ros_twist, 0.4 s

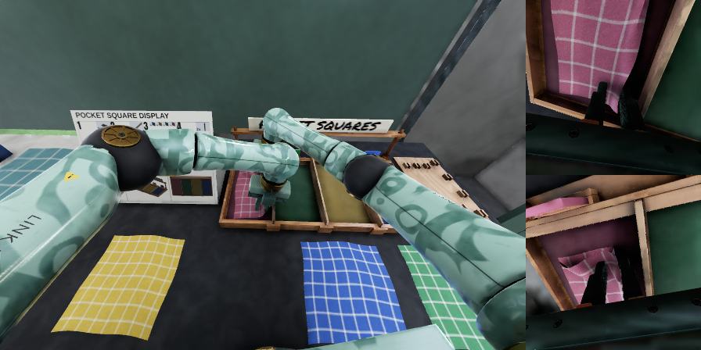R 640 -77 836, 5 21 -98, -17 -96 -21, 19. L 477 -51 835, 4 22 -98, -19 -96 -22, 19. Base. Head -8 47. Camera 167 -11 1318, 68 -9 -73, -14 -99 0

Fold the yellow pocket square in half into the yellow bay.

right_twist: {linear: {x: -0.001, y: -0.008, z: 0.031}, angular: {x: 0.00, y: 0.00, z: 0.00}}
right_gripper: {position: 0.019}
left_twist: {linear: {x: 0.000, y: -0.006, z: 0.032}, angular: {x: 0.00, y: 0.00, z: 0.00}}
left_gripper: {position: 0.019}
cmd_vel: {linear: {x: 0.000, y: 0.000}, angular: {z: 0.000}}
head: {pan: 0.00, tilt: 0.00}
